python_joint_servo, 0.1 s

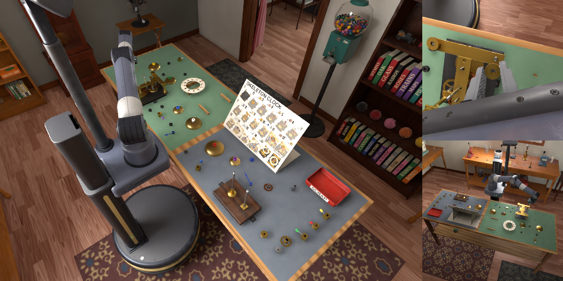R joints -66 73 23 10 98 -143, 271 584 153, -26 -15 -95, -50 87 0, 25. Torso joints 577. Base. Camera -109 -791 1099, 38 52 -77, 80 -60 -1
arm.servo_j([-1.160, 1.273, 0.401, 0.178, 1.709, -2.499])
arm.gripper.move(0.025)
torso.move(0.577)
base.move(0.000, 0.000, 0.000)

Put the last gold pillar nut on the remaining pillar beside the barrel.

arm.servo_j([-1.170, 1.286, 0.386, 0.165, 1.721, -2.549])
arm.gripper.move(0.018)
base.move(0.000, 0.001, 0.000)
